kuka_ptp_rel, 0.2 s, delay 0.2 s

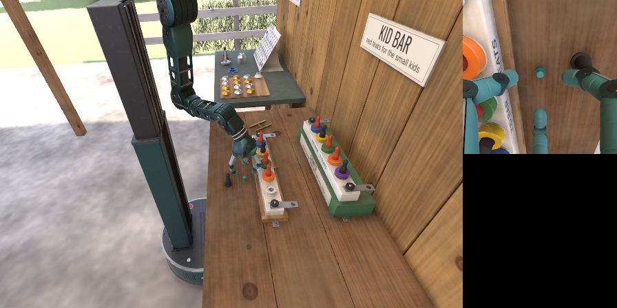R joints 53 -18 118 13 -63 160, 256 -193 72, 0 0 -100, -82 57 0, 62, tips 0 -39 152, 34 20 152, -34 20 152. Torso joints 840. Base. Camera 155 -908 747, 5 77 -64, 99 -11 -5

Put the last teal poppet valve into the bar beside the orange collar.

PTP_REL {A1 0.16, A2 0.00, A3 -0.05, A4 0.11, A5 0.01, A6 -0.18}
GRIP(61.6)
